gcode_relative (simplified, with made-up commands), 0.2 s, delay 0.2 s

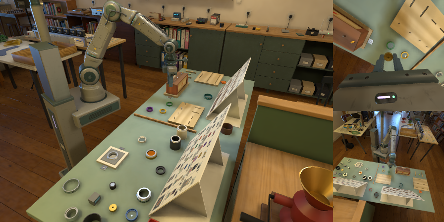R 367 -379 144, 0 -1 -100, -55 -84 0, 25. Base. Camera -489 -1122 680, 63 56 -54, 68 -74 2

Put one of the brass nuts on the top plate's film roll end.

G91 G1 X40.8 Y18.2 Z4.9 A-0.1 B0.3 C2.8 S0.0
